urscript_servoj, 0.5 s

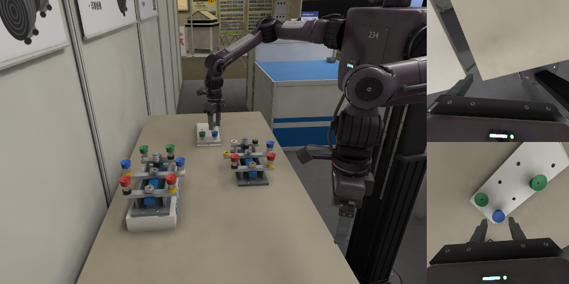R joints 94 58 -122 76 -63 9 -22, 509 -430 88, 1 0 -100, -75 -67 -1, 47. L joints 124 68 -136 106 -74 8 92, 436 382 191, 0 0 -100, -52 -86 0, 110. Torso joints 813. Base. Camera 798 792 609, -20 -88 -44, -97 23 -2
servoj([1.6447, 1.0046, -2.1208, 1.3232, -1.0949, 0.1521, -0.3843]) # right
rq_move(146) # right
servoj([2.1708, 1.1932, -2.3744, 1.8446, -1.2838, 0.1366, 1.6117]) # left
rq_move(0) # left
set_torso([0.813])
set_base([0.000, 0.000, 0.0000])

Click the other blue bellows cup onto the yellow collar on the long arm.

servoj([1.5418, 0.9531, -2.1234, 1.2389, -1.0146, 0.1654, -0.3937]) # right
